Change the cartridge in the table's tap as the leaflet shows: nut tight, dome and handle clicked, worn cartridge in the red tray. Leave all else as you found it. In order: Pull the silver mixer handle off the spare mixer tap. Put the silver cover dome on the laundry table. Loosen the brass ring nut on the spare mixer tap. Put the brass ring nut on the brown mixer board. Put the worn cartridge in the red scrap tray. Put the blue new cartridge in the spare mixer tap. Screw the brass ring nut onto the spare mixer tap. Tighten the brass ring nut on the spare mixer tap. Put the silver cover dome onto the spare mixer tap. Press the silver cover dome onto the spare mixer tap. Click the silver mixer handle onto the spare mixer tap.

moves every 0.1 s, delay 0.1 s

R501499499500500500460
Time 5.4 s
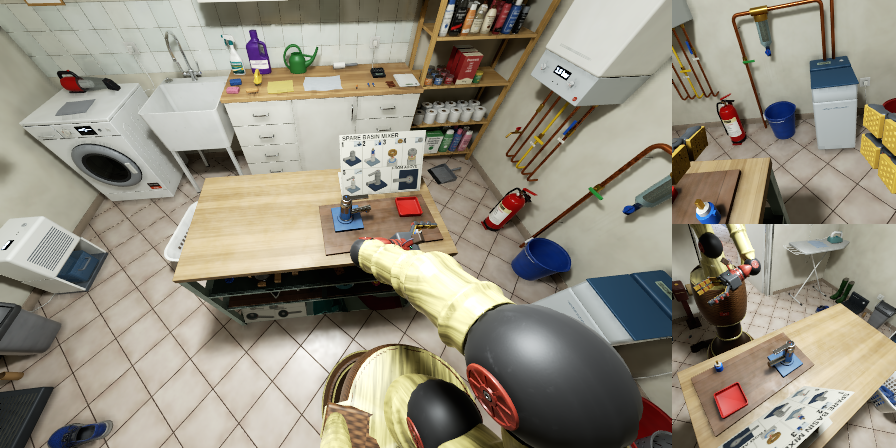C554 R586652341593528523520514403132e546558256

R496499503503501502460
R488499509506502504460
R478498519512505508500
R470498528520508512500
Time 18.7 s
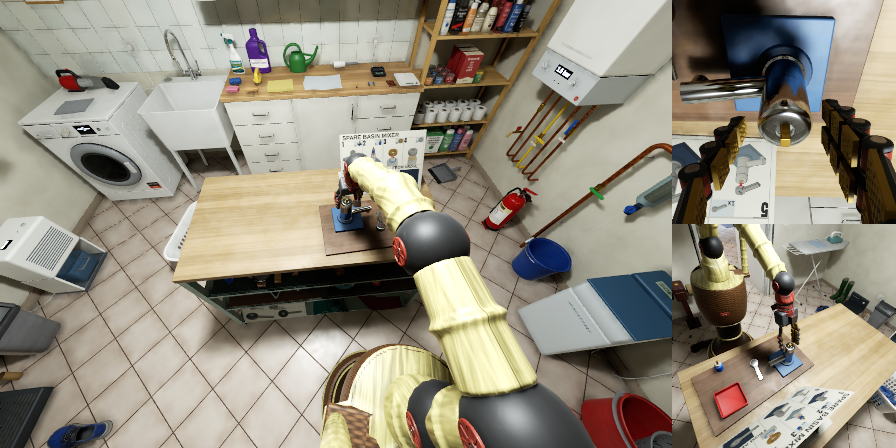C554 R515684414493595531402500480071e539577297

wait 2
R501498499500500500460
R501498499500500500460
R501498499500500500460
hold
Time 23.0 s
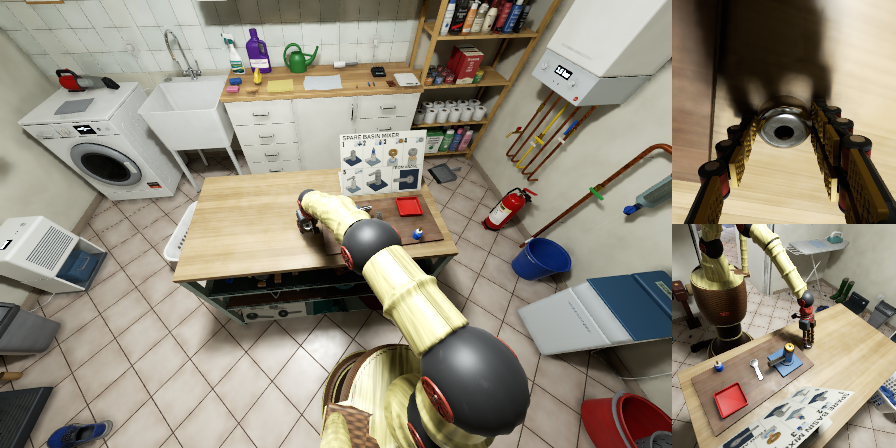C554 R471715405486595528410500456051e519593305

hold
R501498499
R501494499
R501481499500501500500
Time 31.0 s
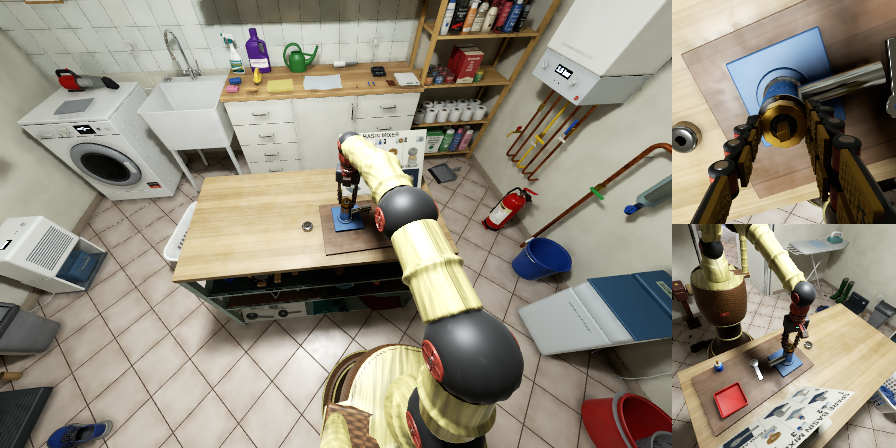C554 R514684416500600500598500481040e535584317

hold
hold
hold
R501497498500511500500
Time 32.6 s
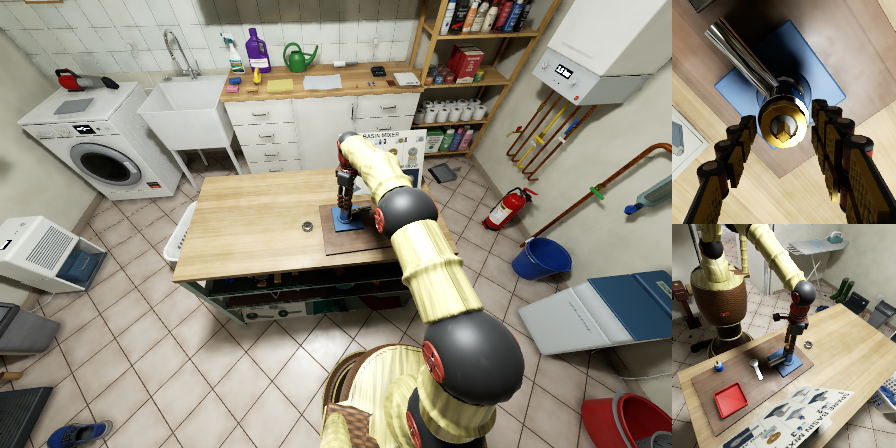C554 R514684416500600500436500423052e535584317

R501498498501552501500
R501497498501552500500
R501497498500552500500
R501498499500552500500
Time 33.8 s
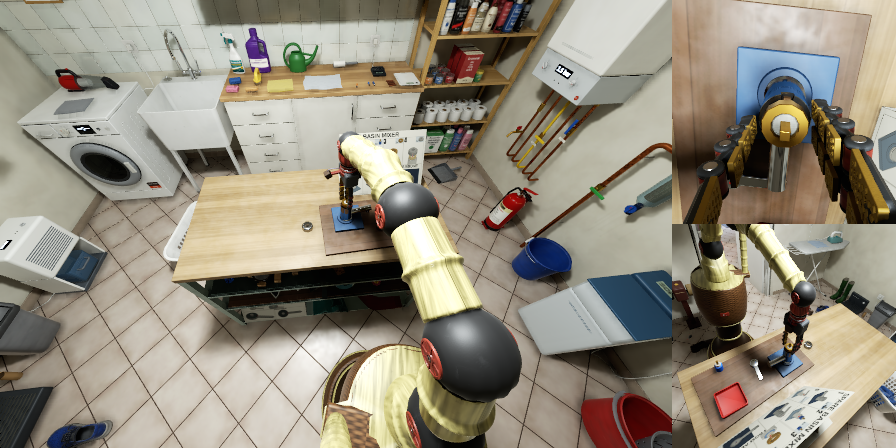C554 R514684416500600500491500600052e535581317

R501498498500552500500
R501498498500553500500
R501498499500553500500
R501498499501540500500
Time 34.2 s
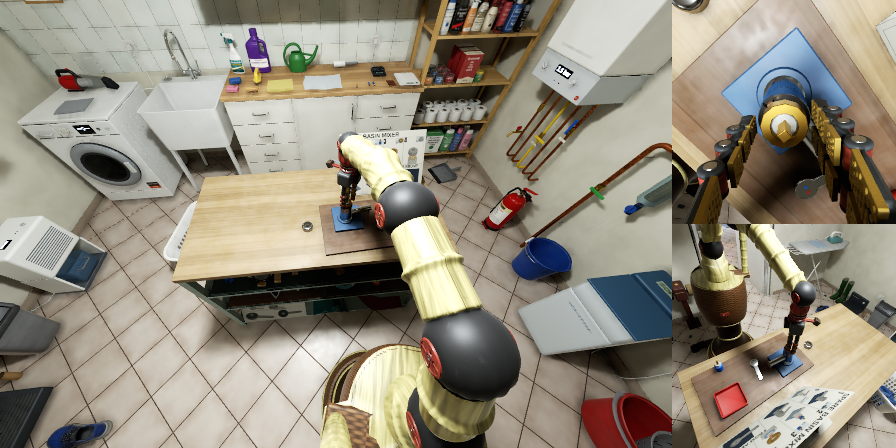C554 R515684416500600500565500576052e535581318

R501498498501519500500
Re500529499
Re500529500
R500498499500500500500
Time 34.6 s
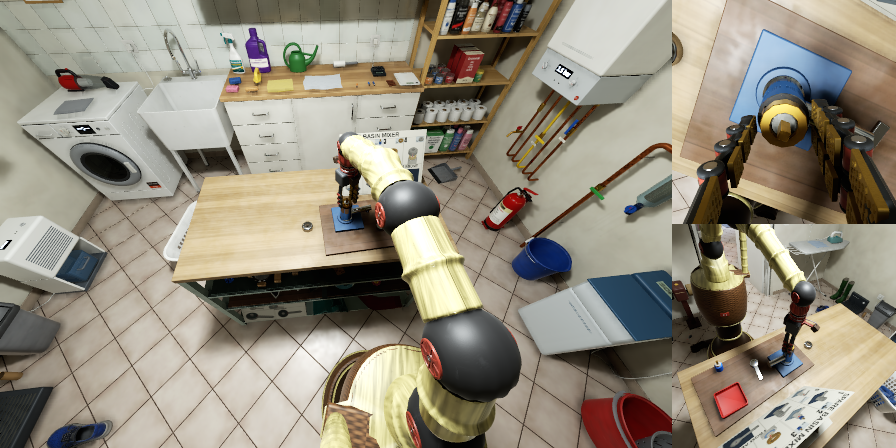C554 R515684416500600500583500556052e535580317

hold
R501498499
R501498499500500501460
R501498498500500501460
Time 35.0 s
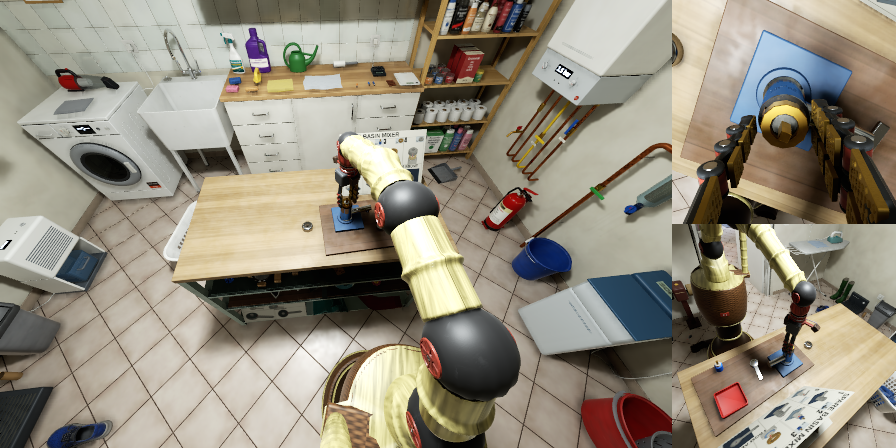C554 R514684416500600500583500556052e535581317

R501498498500500500460
hold
hold
R501498499500500500460
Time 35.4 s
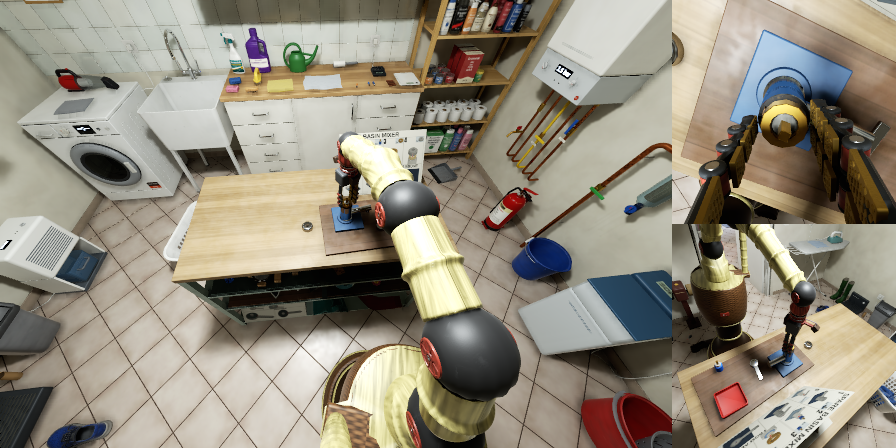C554 R514684416500600500583500556043e535581317

R501498499500500500460
hold
hold
hold
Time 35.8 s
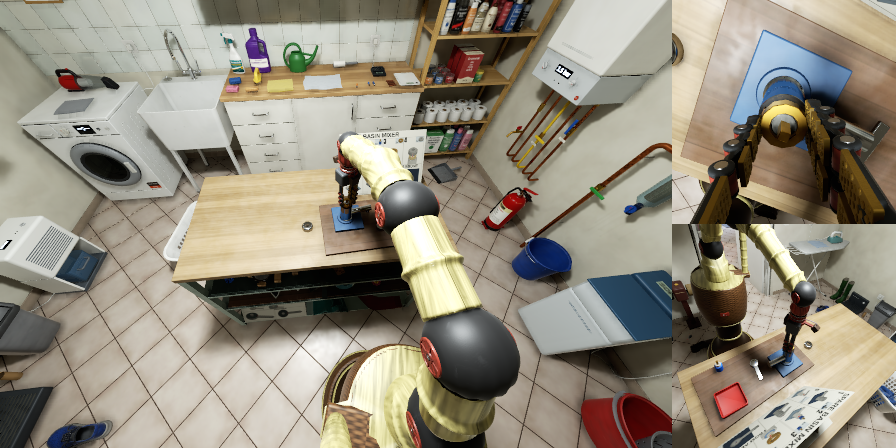C554 R515684416500600500583500556040e535581318

R501498499500488500500
R501498499500467500500
R501498498500453500500
R501498498500448500500
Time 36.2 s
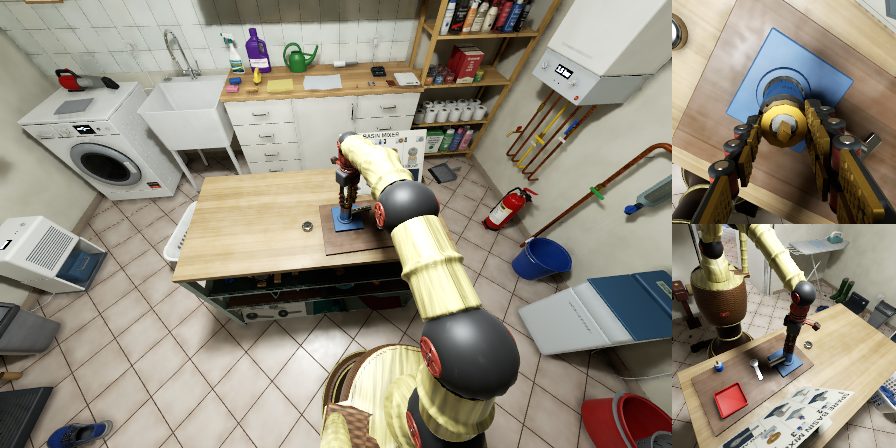C554 R515684416500600500561500579040e535580318

R501498498500448500500
R501498498500448500500
R501498498500447500500
R501498498500447500500
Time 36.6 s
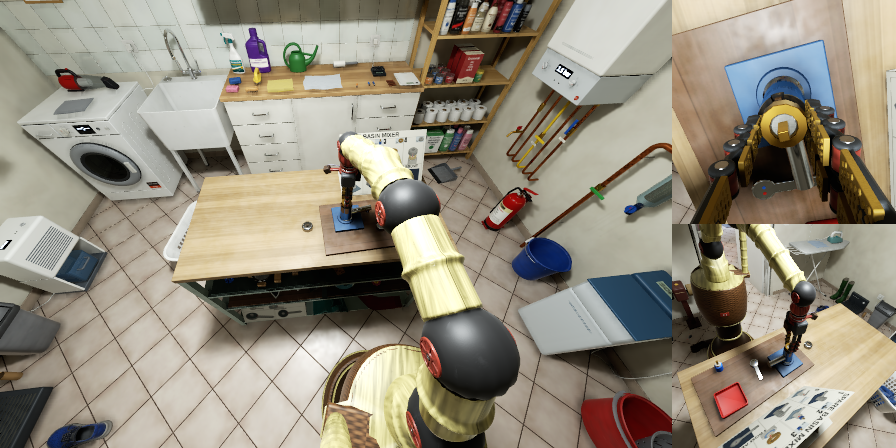C554 R515684416500600500487500599040e535580317

R501498498500448500500
R501498498500448500500
R501498498500447500500
R501498498500447500500
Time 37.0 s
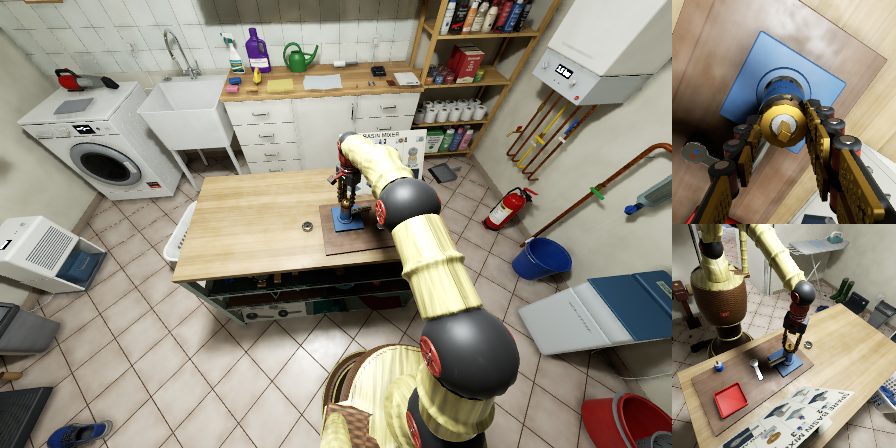C554 R515684416500600500421500561040e535579318

R501498498500448500500
R501498498500448500500
R501498498500448499500
R501498498500447499500
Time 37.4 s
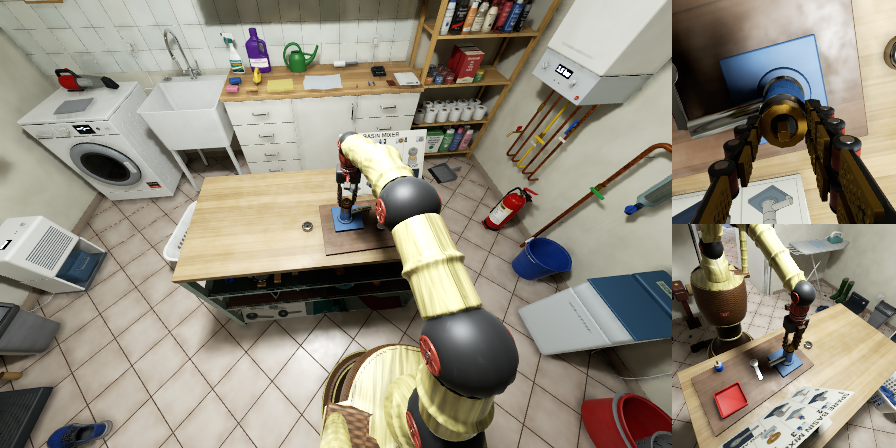C554 R515684416500600500401500487040e535578318

R501498498500447499500
R501498498500448499500
R501498498500448499500
R501498498500447499500
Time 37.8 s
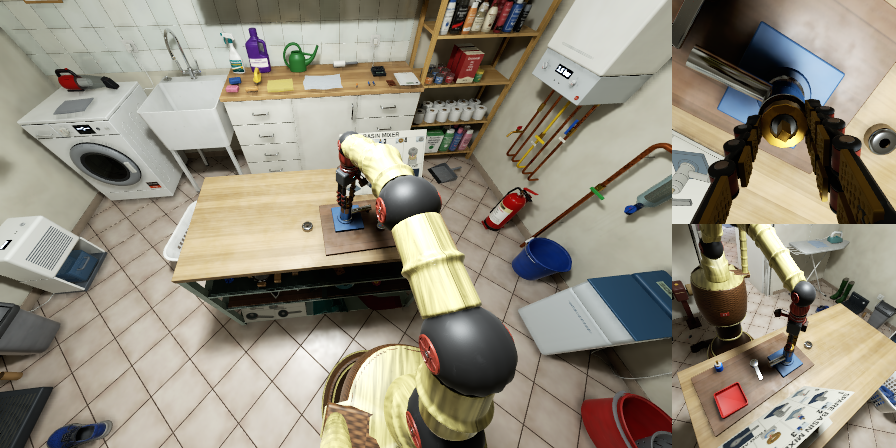C554 R514684416499600500439499421040e535578318

R501498498500447499500
R501498498500448499500
R501498498500448500500
R501498498500447500500
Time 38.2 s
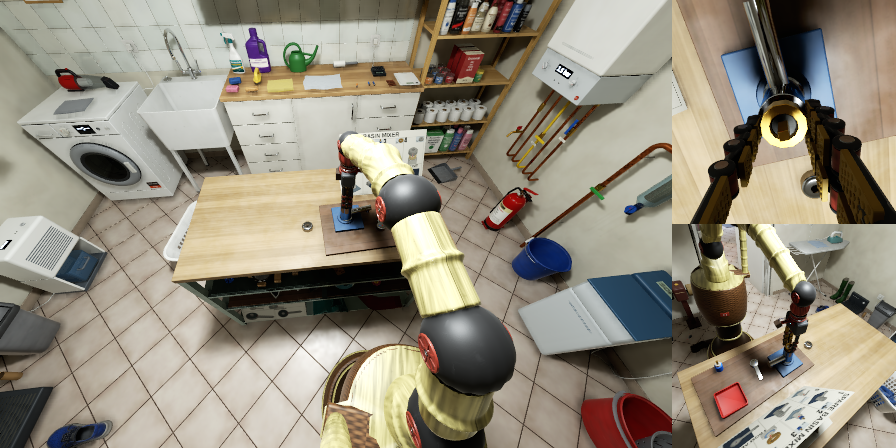C554 R514684416500600499512500401040e535578318

R501498498501447500500
R501498498501448500500
R501498499500448500500
R501498499500448500500
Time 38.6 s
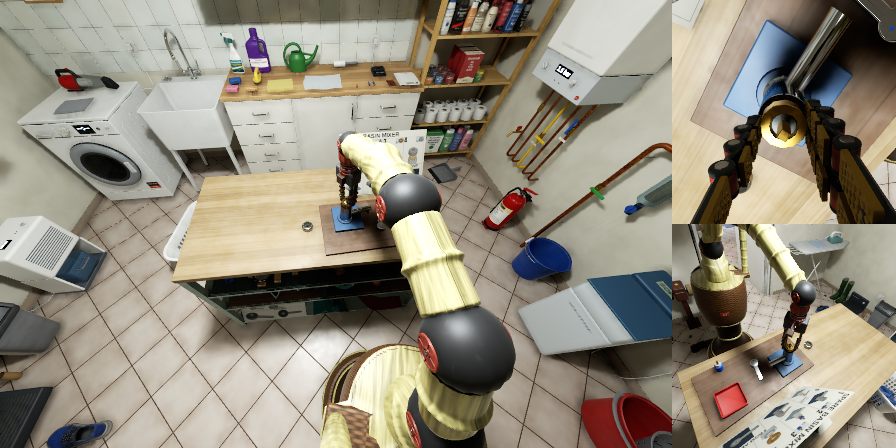C554 R514684415500600499579500439040e535577318

R501498499500459500500
R501498499500480500500
Re500518500
Re499518499
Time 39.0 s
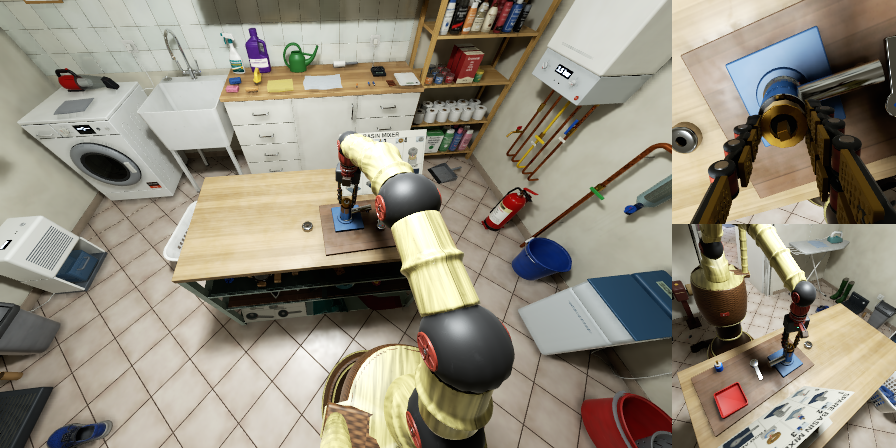C554 R514684416500600499598500481040e535578319

R501498499501500500500
hold
hold
R501498499500500500512
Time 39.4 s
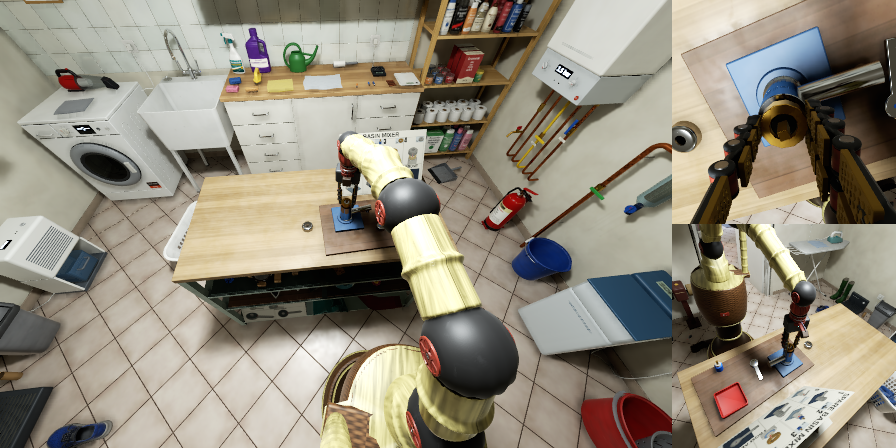C554 R514684416500600500598500481040e535580318

Re499509503
hold
hold
hold
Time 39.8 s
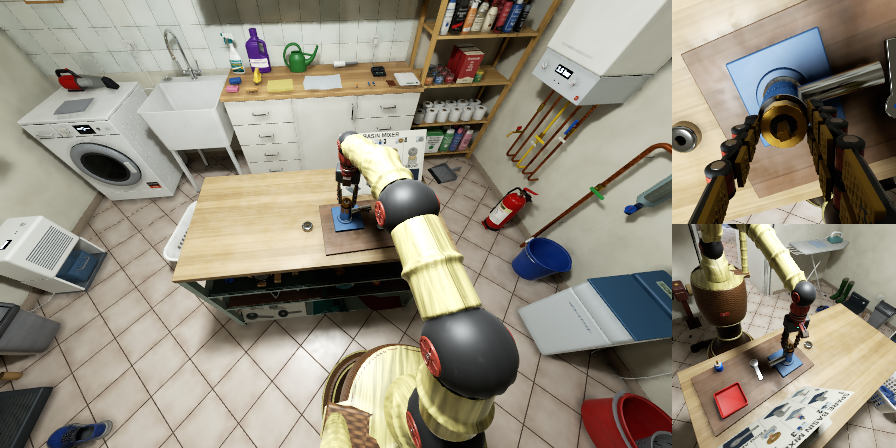C554 R515684416500600500598500481051e535580318

hold
R501498498500512500500
R501498498501532500500
R501498498501547500500
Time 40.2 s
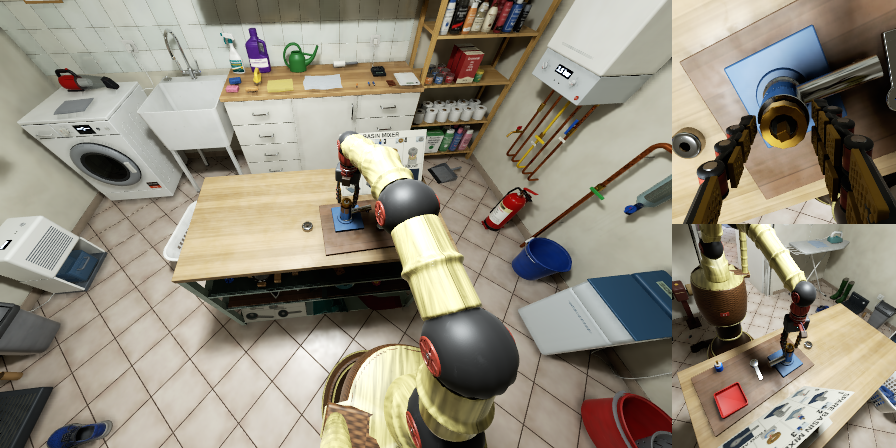C554 R515684416500600500592500460052e535580318

R500497498500552500500
R500497499500552500500
R501498499500552500500
R501499498500553500500
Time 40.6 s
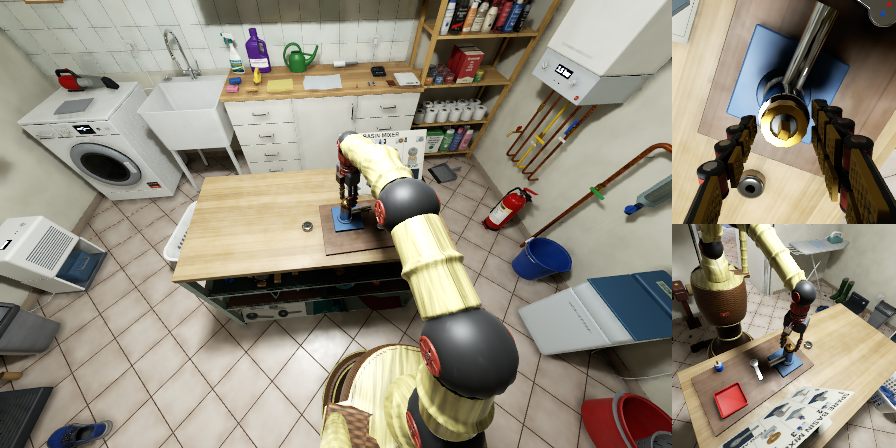C554 R514684416500600500538500407052e535579318

R501498498500553500500
R501498499501552500500
R501498499501552500500
R501498498500552501500
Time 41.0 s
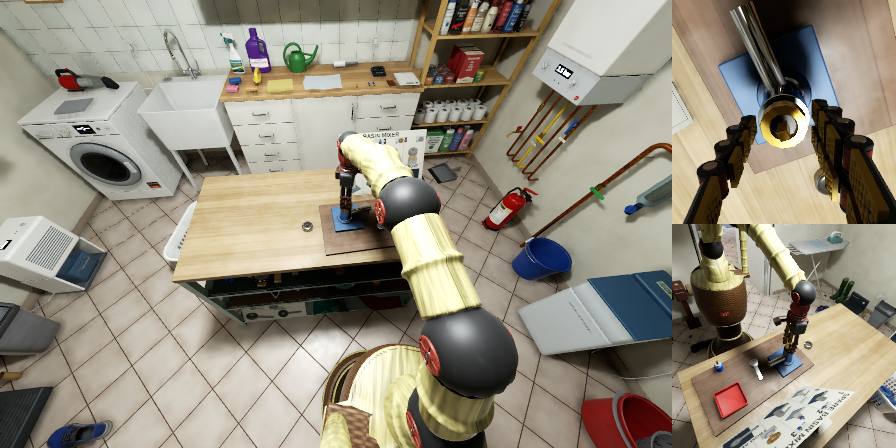C554 R514684416500600500461500408052e535579318

R501498498500552501500
R501498499500552500500
R501498499500553500500
R501498498500553500500
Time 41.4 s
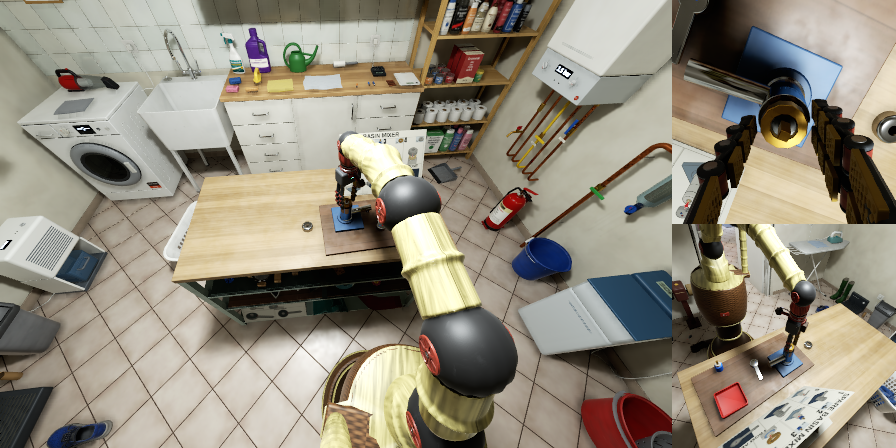C554 R514684416500600500407500463052e535578318

R501498498500552500500
R501498498500552500500
R501498498500552500500
R501498499500552500500
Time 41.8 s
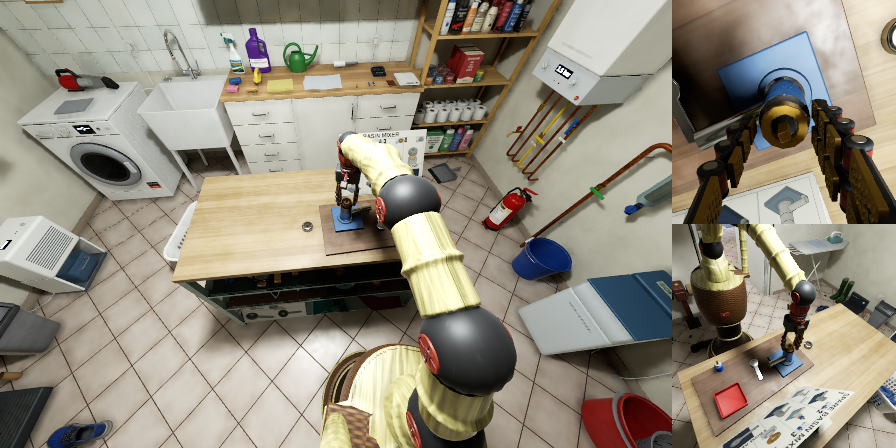C554 R515684416500600500408500539052e535578318

R501498499501552500500
R501498498501552500500
R500497498500552501500
R500497499500553501500
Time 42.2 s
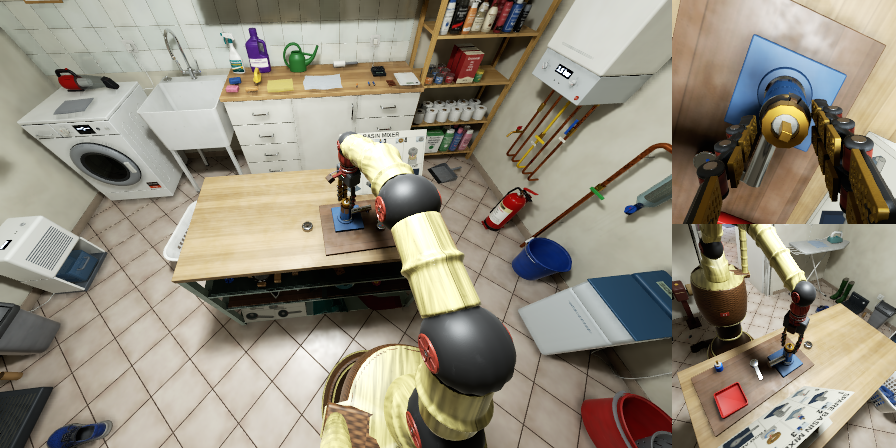C554 R514684416500600500462500593052e535577318

R501498499500553500500
R501499498500552500500
R501498498501552500500
R501498498501552500500
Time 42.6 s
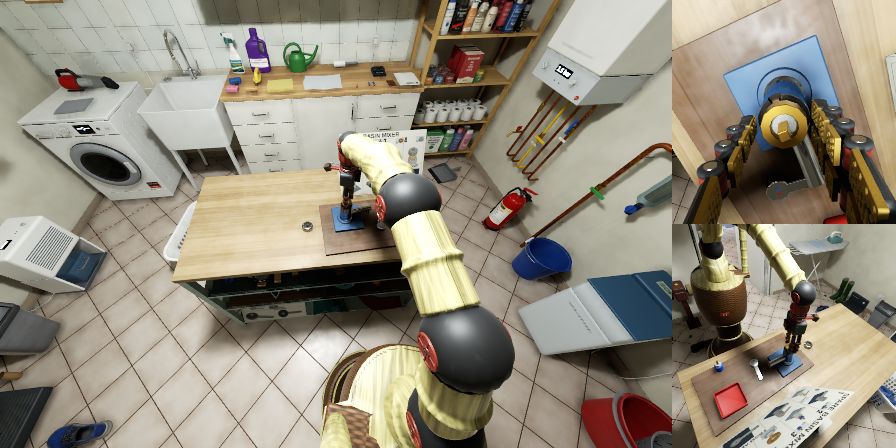C554 R515684415500600500539500592052e535577318

R501498499500552500500
R501498499500541500500
R501498499500520500500
Re500519499
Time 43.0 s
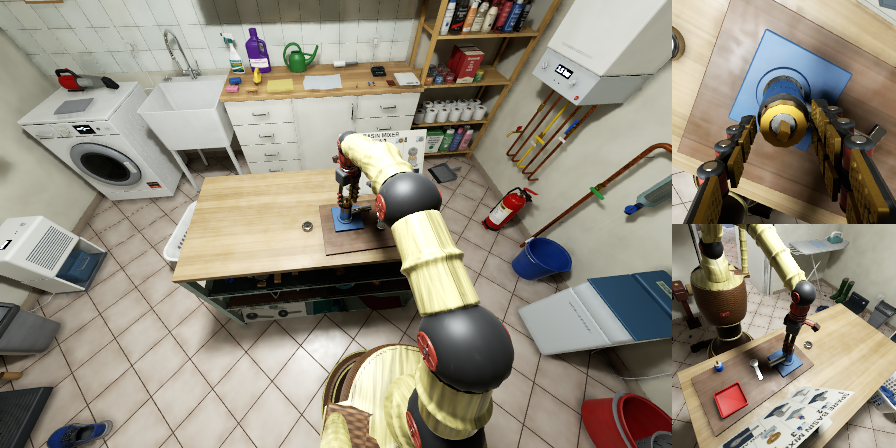C554 R515684416500600500583500556052e535577319

hold
hold
hold
R500498499501500500460
R500498499501500500460e499517502
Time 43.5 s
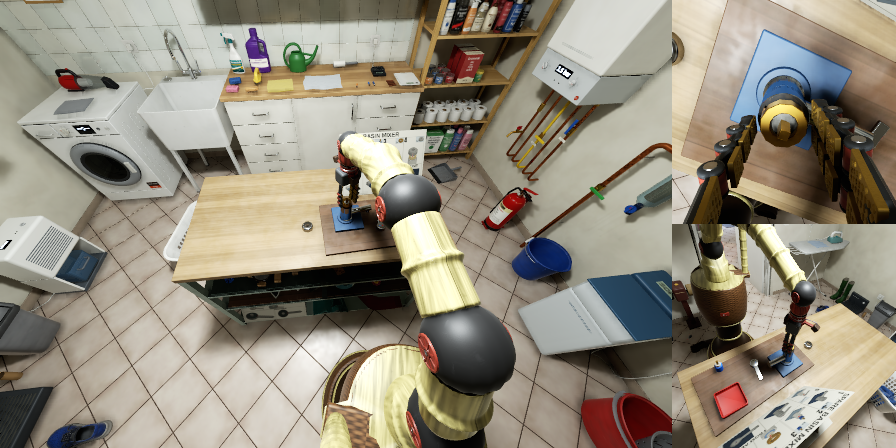C554 R515684416500600500583500556052e535578318

R501498498500500500460
hold
hold
R501498499500500500460
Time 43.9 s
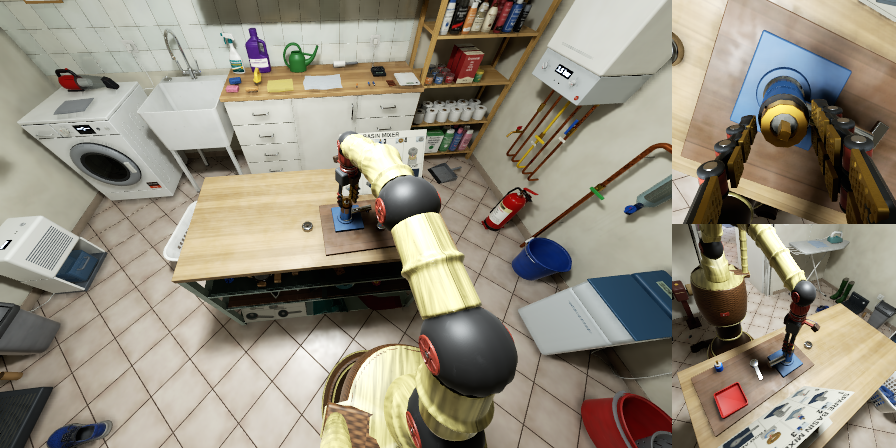C554 R515684416500600500583500556048e535578318

R501498499500500500460
R501498499500500500490e499513502
R501498499500500500490e500513502
R501498499500500500490e499511502
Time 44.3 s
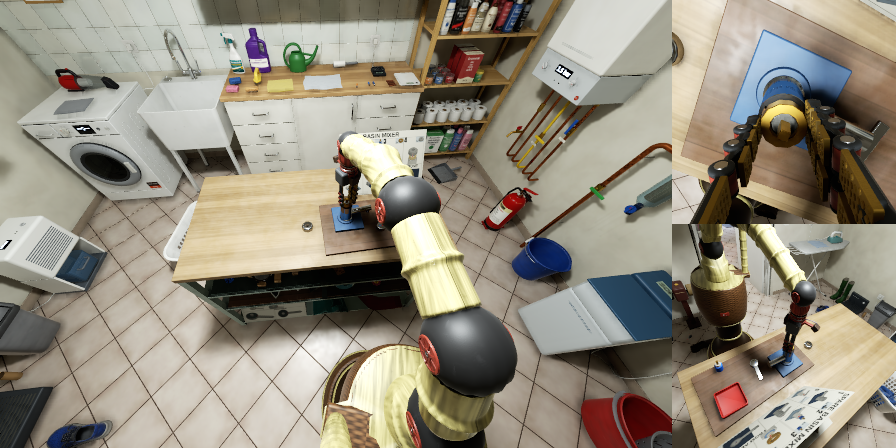C554 R515684416500600500583500556040e535580318

R501498499500488500500
R501498499500467500500
R501498499500453500500
R500498499500449500500
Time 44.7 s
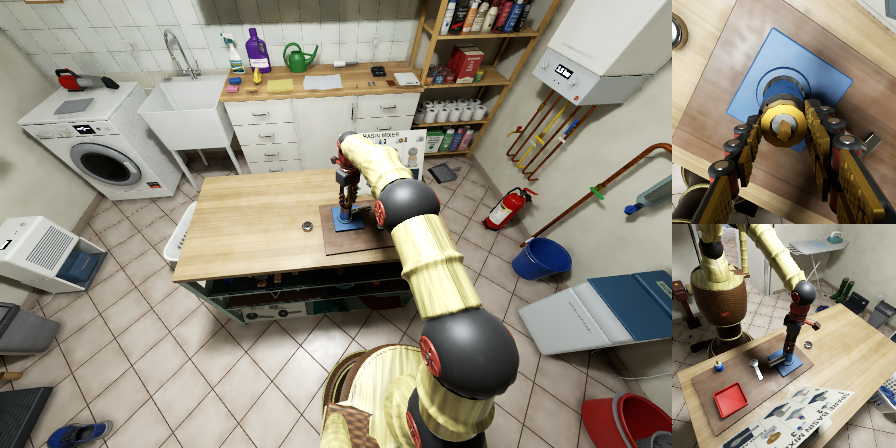C554 R515684416500600500561500579040e535580318

R500498498500448500500
R500498498500447500500
R501498498500447500500
R501498498500448500500
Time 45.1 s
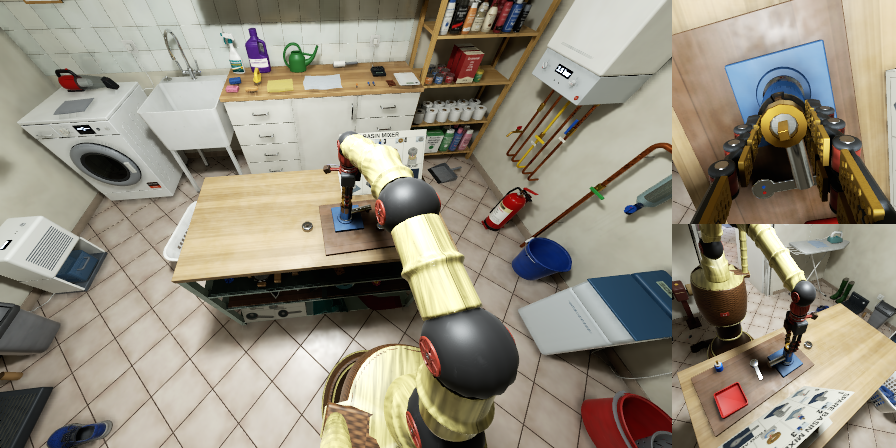C554 R514684416500600500487500599040e535579318

R501498498500448500500
R501498498500447500500
R501498498500447500500
R501498498500448500500
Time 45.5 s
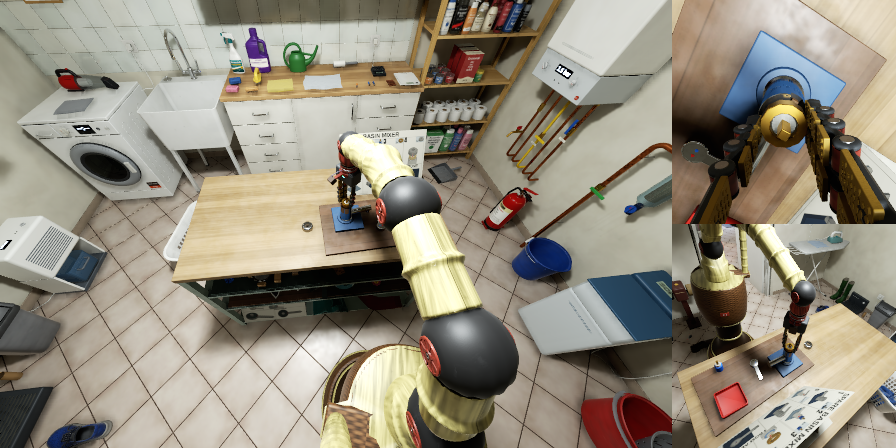C554 R515684416500600500421500561040e535578318

R501498498500448500500
R501498498500447499500
R501498498500447499500
R501498498500448499500
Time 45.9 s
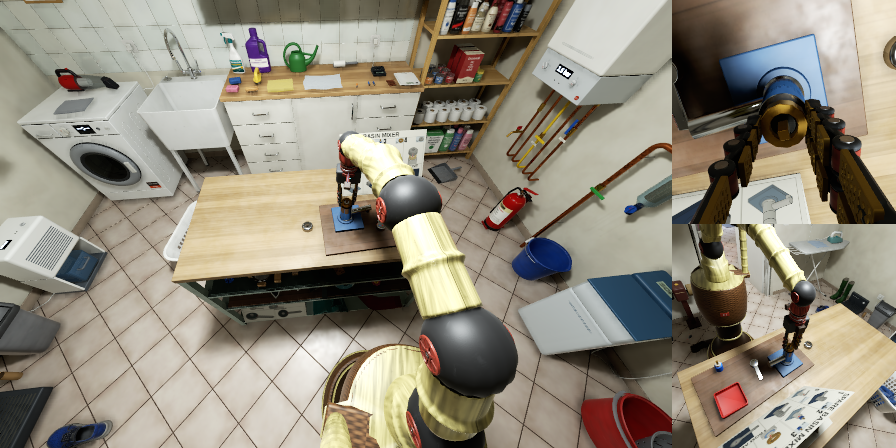C554 R514684416500600500401500487040e535578318

R501498498500448499500
R501498498500448499500
R501498498500447499500
R501498498500447499500
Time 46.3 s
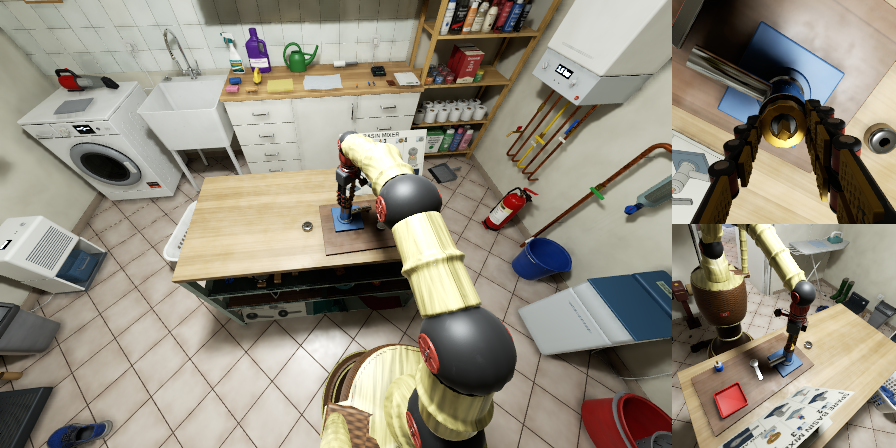C554 R514684416499600500439499421040e535577318

R501498498500448499500
R502498498500448499500
R502498498501447500500
R502498498501447500500
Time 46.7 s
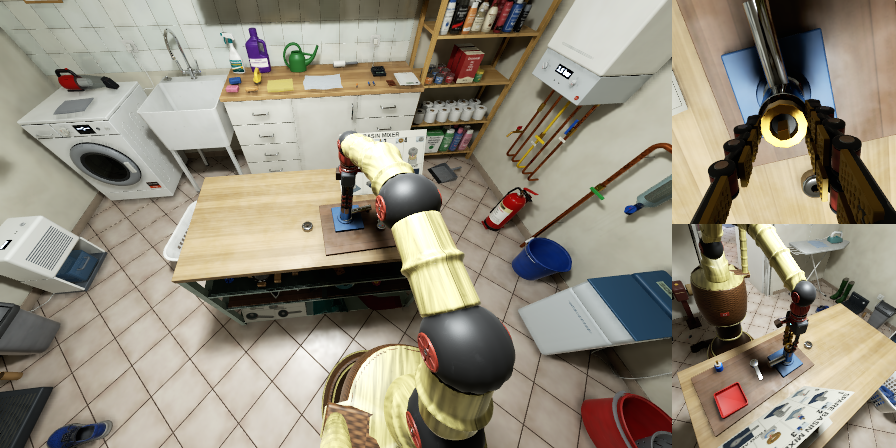C554 R514684416500600500513500401040e535577318

R501498498501448500500
R501498499501448500500
R501498499501447500500
R501498499501447500500
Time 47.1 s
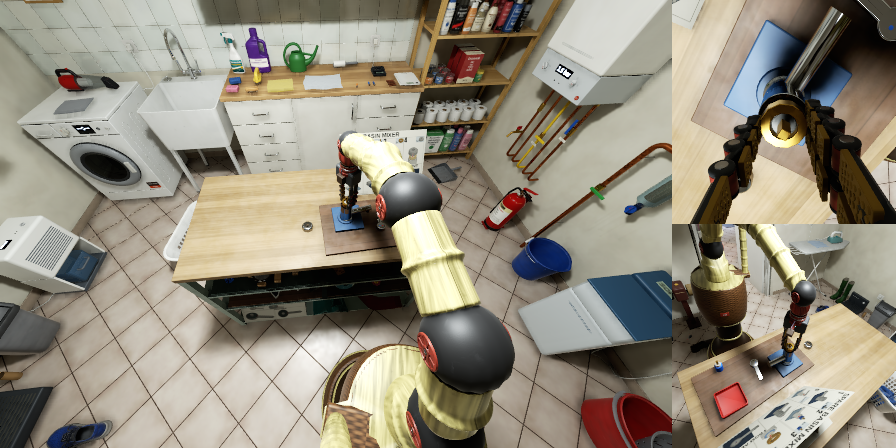C554 R514684416500600499579500439040e535577319

R501498499501459500500
R501498499501480500500
hold
hold
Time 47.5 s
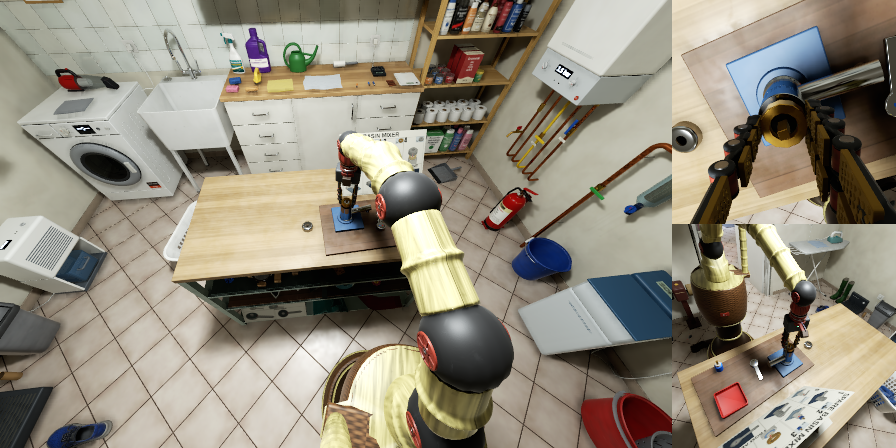C554 R515683416500600500598500482040e535576319

R501498499500500500512
hold
hold
hold
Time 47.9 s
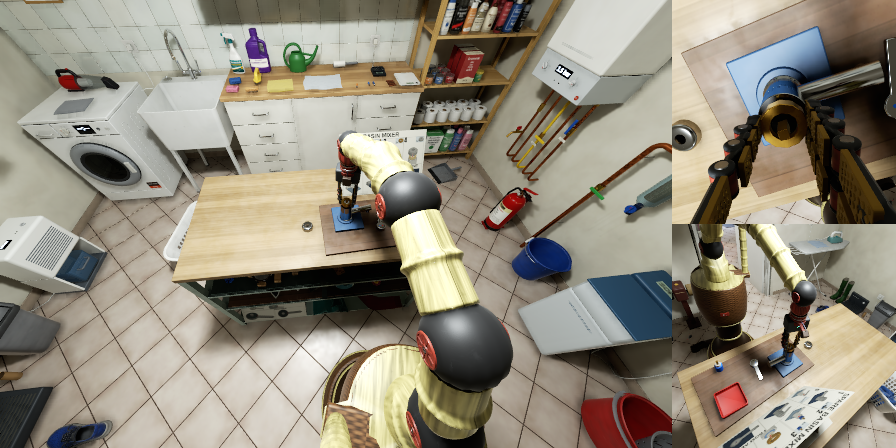C554 R514683416500600499598500482040e535577319

hold
hold
R501498498501504500500
R501498498501522500500
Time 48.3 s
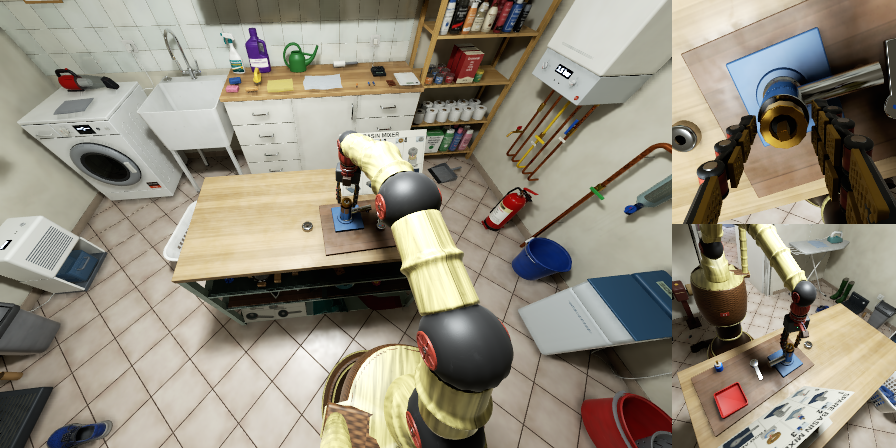C554 R515684416500600500598500481052e535576319

R501497498500542500500
R500497499500551500500
R501499499500552500500
R501499499500552500500
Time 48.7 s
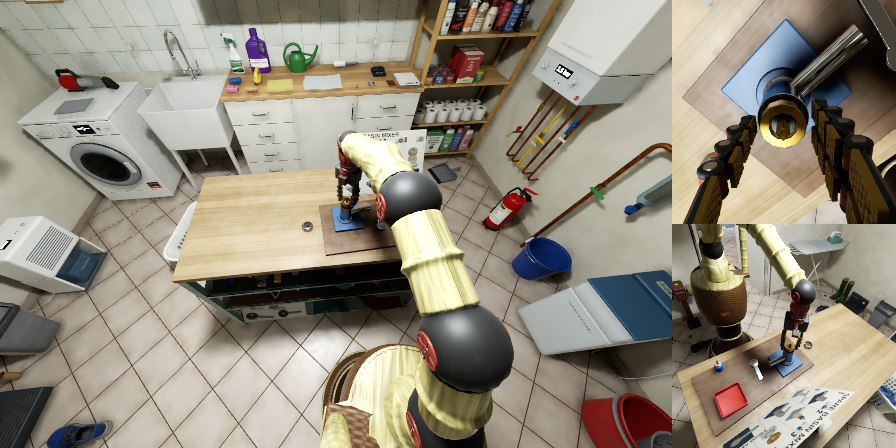C554 R514683416500600500570500428052e535576319

R501498499500552500500
R501497498501552500500
R501498498501552500500
R501498498500553500500
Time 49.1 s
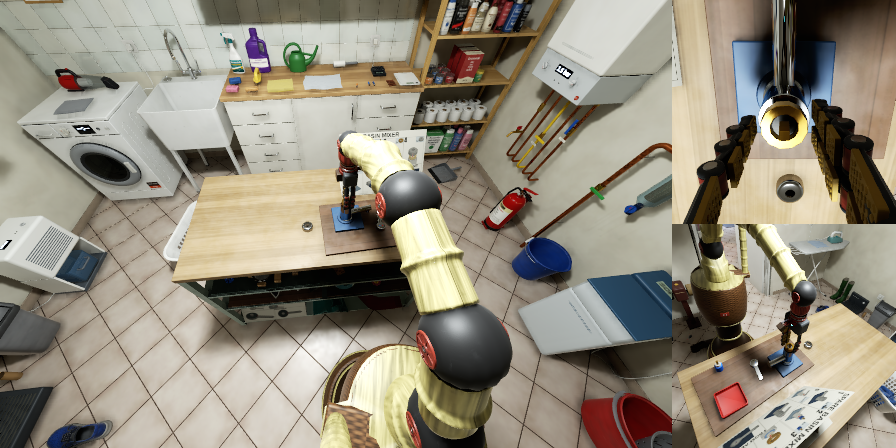C554 R515683416500600500499500400052e535576318

R501498499500553501500
R501498499500552500500
R501498498500552500500
R500498498500552500500
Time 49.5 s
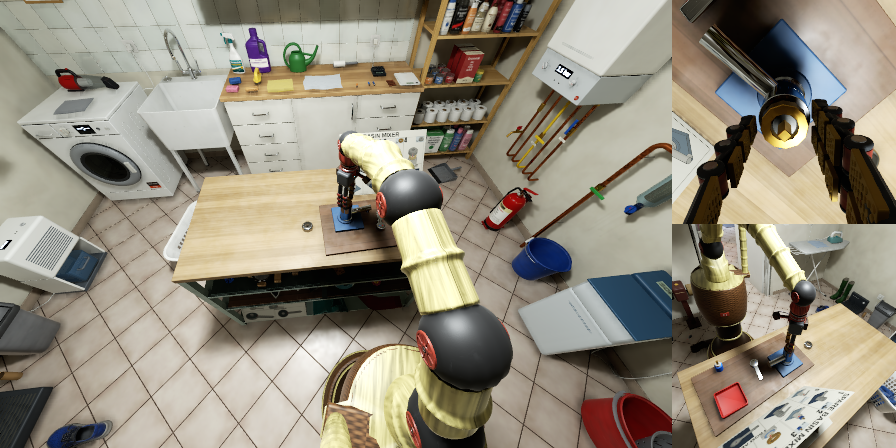C554 R515683416500600500429500430052e535575319

R500497499500552500500
R501498499500552500500
R501498499501553500500
R501498498501553500500
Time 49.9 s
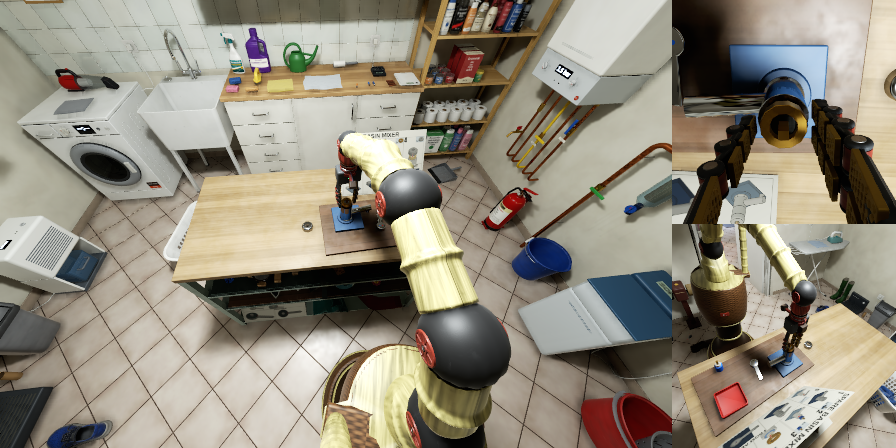C554 R515684416500600500400500501052e535575319

R501497498500552501500
R501498498500552501500
R501498499500552500500
R501498498500552500500
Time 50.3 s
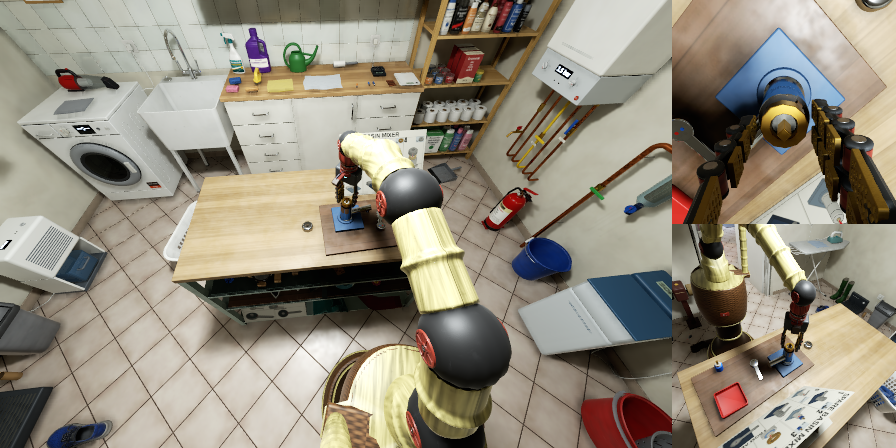C554 R515683416500600500430500572052e535575319

R501498498500552500500
R501498498500552500500
R501498499501552500500
R500498499501553500500
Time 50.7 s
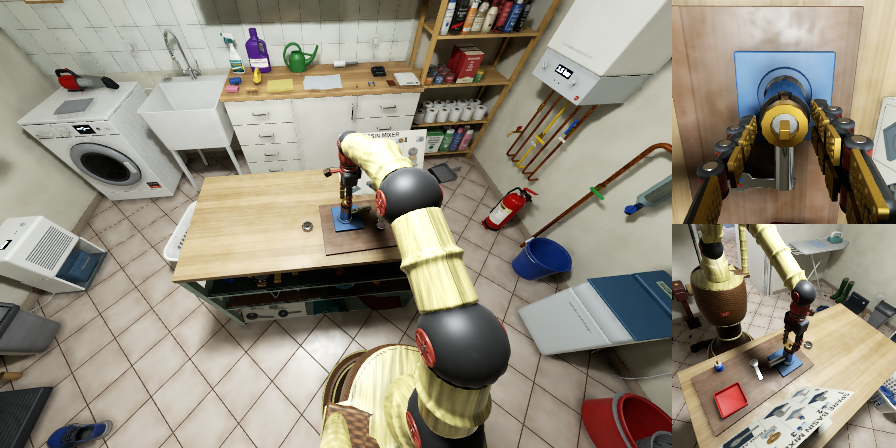C554 R515683416500600500501500600052e535575319

R500498498500553500500
R501498498500552500500
R501498499500548500500
R501498499501530501500
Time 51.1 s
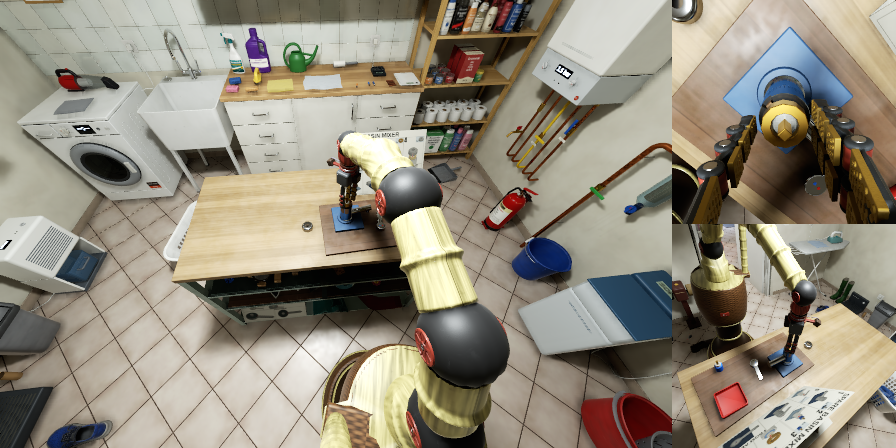C554 R515683416501600500571500570052e535574319

R501498499501511500500
R501498498500502500500
hold
R501498499500500500460
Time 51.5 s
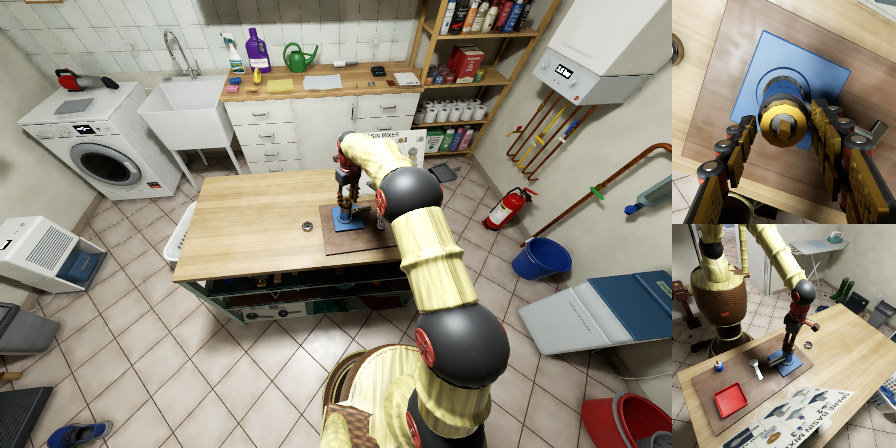C554 R514683416500600500583500556052e535574319

R501498499500500500460
R501498498500499500460
hold
hold
